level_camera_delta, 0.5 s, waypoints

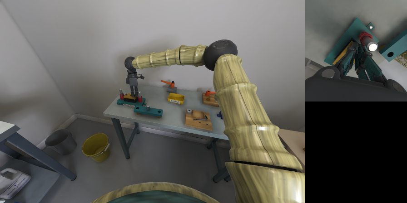R -140 446 660, -1 100 -5, 20 -5 -98, 5. Camera 1385, 0 62 79, 100 0 0

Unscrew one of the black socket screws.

R500499499501435504499
